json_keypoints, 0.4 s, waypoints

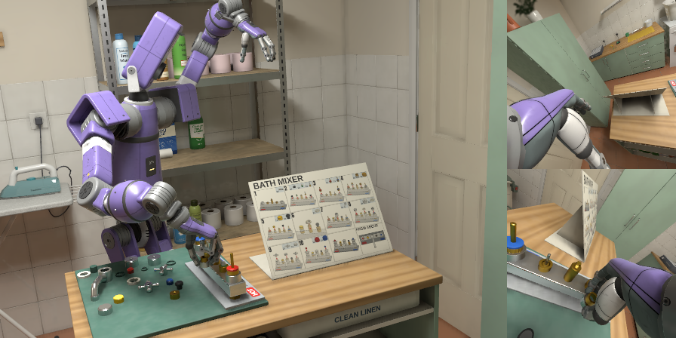R 542 -339 111, 0 0 -100, 69 72 0, 21, tips 15 27 124, 24 63 125, 7 63 125, -10 42 56. L 348 279 616, 0 0 -100, -100 0 0, 96, tips 15 12 123, 21 -106 124, 4 -106 125, -13 -107 122. Base. Camera 1443 -1408 704, -54 80 -24, 84 54 -7
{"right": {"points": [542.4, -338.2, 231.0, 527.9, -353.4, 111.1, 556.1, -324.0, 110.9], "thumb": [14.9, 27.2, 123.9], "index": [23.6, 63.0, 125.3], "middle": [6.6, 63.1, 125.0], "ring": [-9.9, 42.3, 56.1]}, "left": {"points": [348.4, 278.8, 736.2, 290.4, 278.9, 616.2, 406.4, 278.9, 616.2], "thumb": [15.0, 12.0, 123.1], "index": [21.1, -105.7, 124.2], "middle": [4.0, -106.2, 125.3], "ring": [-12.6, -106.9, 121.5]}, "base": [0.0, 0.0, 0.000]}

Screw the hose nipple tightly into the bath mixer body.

{"right": {"points": [574.3, -306.1, 244.7, 567.4, -317.5, 124.7, 581.8, -295.5, 124.7], "thumb": [16.0, 37.9, 121.3], "index": [22.7, 57.1, 123.7], "middle": [6.4, 58.2, 123.2], "ring": [-9.9, 42.3, 56.0]}, "left": {"points": [348.5, 279.2, 736.1, 290.4, 279.2, 616.1, 406.4, 279.2, 616.1]}, "base": [-0.1, 0.0, 0.000]}
